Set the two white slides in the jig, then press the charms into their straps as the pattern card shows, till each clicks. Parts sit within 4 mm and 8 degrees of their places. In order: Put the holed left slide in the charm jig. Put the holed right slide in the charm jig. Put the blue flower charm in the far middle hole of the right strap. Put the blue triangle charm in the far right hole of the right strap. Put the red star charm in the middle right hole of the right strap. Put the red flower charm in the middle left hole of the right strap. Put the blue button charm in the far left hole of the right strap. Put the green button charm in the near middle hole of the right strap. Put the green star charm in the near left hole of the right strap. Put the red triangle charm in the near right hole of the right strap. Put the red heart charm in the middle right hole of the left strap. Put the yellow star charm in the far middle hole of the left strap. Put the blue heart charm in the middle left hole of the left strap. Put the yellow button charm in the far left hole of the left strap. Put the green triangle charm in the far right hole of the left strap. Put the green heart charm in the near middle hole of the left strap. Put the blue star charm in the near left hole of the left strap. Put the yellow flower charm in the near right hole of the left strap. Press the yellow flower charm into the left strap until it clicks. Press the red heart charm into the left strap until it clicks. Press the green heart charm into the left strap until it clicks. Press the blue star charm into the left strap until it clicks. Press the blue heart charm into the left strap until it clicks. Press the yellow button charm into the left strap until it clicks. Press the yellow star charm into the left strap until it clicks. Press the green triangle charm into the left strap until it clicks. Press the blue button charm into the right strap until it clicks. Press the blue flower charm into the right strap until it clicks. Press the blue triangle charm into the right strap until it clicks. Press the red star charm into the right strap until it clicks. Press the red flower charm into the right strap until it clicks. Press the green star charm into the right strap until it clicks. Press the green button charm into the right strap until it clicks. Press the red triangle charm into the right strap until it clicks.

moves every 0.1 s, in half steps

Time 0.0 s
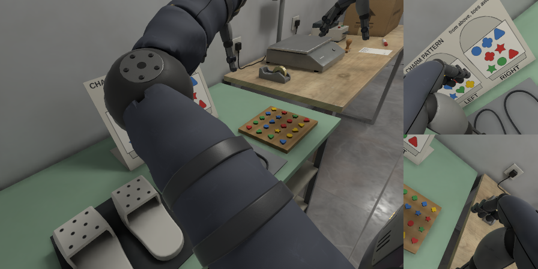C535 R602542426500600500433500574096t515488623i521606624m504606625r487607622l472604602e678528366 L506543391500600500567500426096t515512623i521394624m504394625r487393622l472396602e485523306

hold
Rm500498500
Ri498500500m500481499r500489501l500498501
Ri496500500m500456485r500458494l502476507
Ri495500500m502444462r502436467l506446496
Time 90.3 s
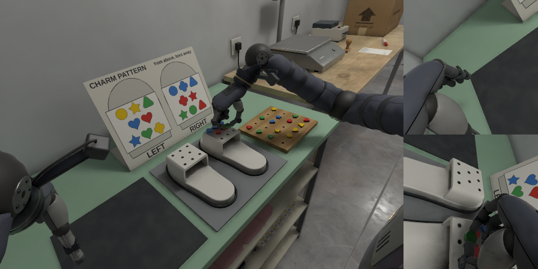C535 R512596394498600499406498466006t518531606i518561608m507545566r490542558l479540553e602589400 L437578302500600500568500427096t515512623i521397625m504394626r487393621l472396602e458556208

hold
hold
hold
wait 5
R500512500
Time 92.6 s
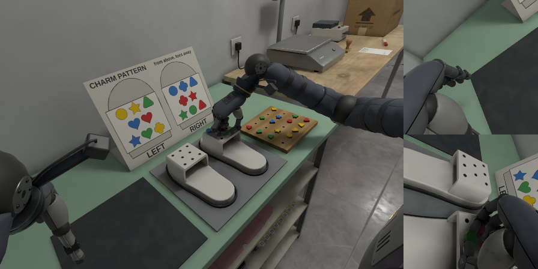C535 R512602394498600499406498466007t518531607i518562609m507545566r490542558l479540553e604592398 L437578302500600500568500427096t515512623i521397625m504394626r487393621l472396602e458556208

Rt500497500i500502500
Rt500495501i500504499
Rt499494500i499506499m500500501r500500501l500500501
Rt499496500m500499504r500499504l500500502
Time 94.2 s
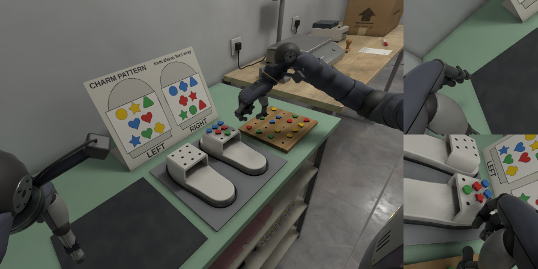C535 R533599406497600500402497480016t517525607i517569607m507544574r490540566l479539560e624590399 L438578302500600500568500427096t515512623i521397625m504394626r487393621l472396602e458556208

R595518556500520500500
R595522559500520500500
R594522557500520500500
R592524556499520499500
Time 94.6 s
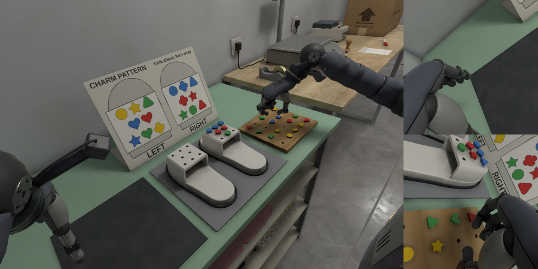C535 R556604420497600500400497497016t517525607i517569607m507544574r490540566l479539560e646587394 L438578302500600500568500427096t515512623i521397625m504394626r487393621l472396602e459556208

R592526556500520500500
R591526554501522499500e587446466
R584526550501522499500e573442469
R571526543500518500500e557444473
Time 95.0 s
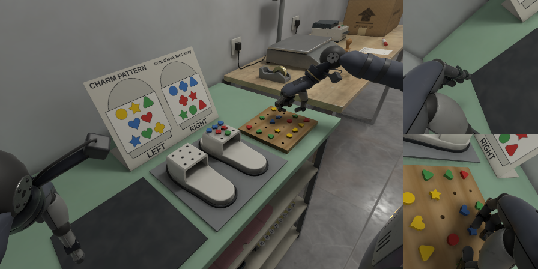C535 R575610431497600501401497513016t517525607i517569607m507544574r490540566l479539560e664577387 L438577302500600500568500427096t515512623i521397625m504394626r487393621l472396602e458556208

R550524529500514500500
R531516520500510500500
R514508509
hold
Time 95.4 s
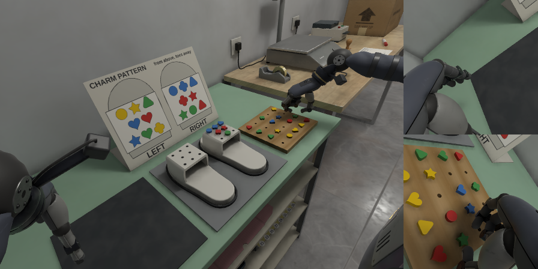C535 R581613434497600501402497519016t517525607i517569607m507544574r490540566l479539560e669570384 L438578302500600500568500427096t515512623i521397625m504394626r487393621l472396602e458556208

hold
hold
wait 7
R500512500
R500524500
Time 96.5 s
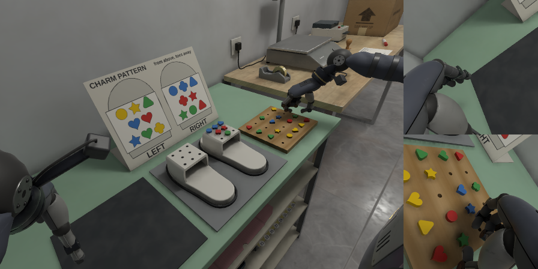C535 R581613434497600501402497518016t517525607i517569607m507544574r490540566l479539560e669570384 L438578302500600500568500427096t515512623i521397625m504394626r487393621l472396602e458556208

R501526499
R500520500
R500512500
R500508500
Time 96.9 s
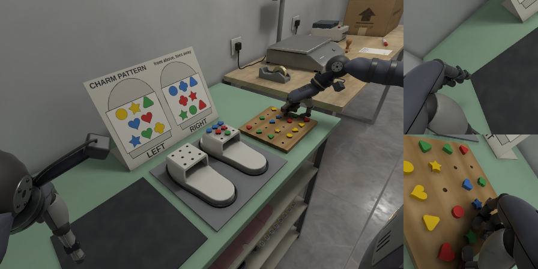C535 R581618434497600501402497518016t517525607i517569607m507544574r490540566l479539560e669571384 L438578302500600500568500427096t515512623i521397625m504394626r487393621l472396602e458556208

hold
hold
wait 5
Rt501505500i501495500
hold
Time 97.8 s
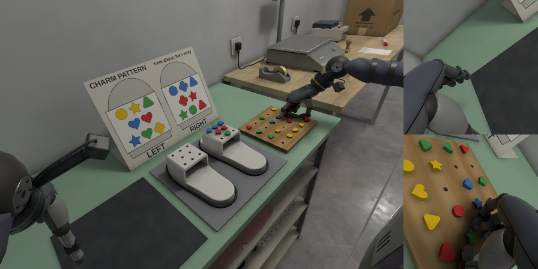C535 R581618434497600501402497518013t517526606i517566608m507544574r490540566l479539560e669571384 L438578302500600500568500427096t515512623i521397625m504394626r487393621l472396602e458556208

hold
Ri500495500
Ri500495500
Rt500498500i500499500
Rt500500499i500499499m500500499r500500499l500500499
